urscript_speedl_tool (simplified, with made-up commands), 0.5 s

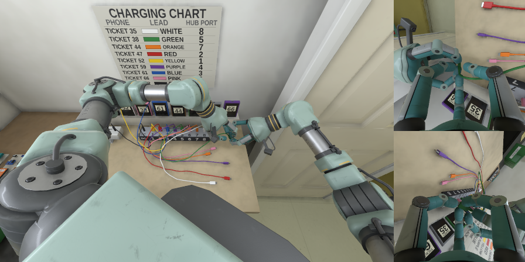R 134 493 365, -79 61 2, -61 -79 1, 11, tips 0 -12 132, 13 6 133, -13 6 132. L 117 460 364, 55 83 2, -72 49 -49, 19, tips 0 17 145, 15 -8 145, -16 -9 145. Base. Head 33 50. Camera 600, 0 77 64, 100 0 0

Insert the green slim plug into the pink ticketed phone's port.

right: speedl(in_tool([0.000, 0.001, 0.000, 0.00, 0.00, 0.00]), a=5)
right: rq_move(255)
right: set_thumb([-0.001, 0.000, 0.002])
right: set_index([0.000, 0.000, 0.000])
right: set_middle([0.001, 0.003, -0.001])
left: speedl(in_tool([0.000, 0.001, 0.003, 0.00, 0.00, 0.00]), a=5)
left: rq_move(214)
left: set_thumb([0.000, 0.006, 0.003])
left: set_index([0.005, -0.003, 0.006])
left: set_middle([-0.005, -0.004, 0.005])
set_base([0.000, 0.000, 0.000])
set_head([0.00, 0.00])
